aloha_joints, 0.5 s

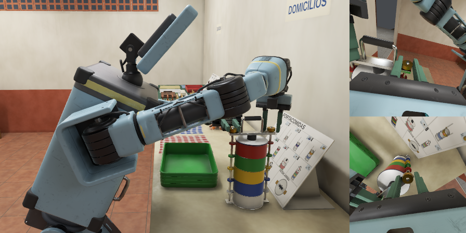R joints 135 1 -95 50 107 -99 -9, 596 -16 294, 0 0 -100, 85 -52 0, 35. L joints 92 42 -65 114 129 -31 -51, 458 -13 295, 0 -100 -9, -100 0 0, 27. Torso joints 411. Base. Camera 189 -928 580, 7 97 -25, 100 -7 0
[1.602, 0.736, -1.132, 1.985, 2.257, -0.537, -0.888, 0.24, 2.354, 0.019, -1.650, 0.877, 1.873, -1.724, -0.153, 0.31, 0.411, 0.000, 0.000, 0.000]

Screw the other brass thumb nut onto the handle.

[1.601, 0.735, -1.132, 1.984, 2.258, -0.538, -0.888, 0.16, 2.353, 0.021, -1.646, 0.878, 1.868, -1.725, -0.183, 0.14, 0.411, 0.000, 0.000, 0.000]
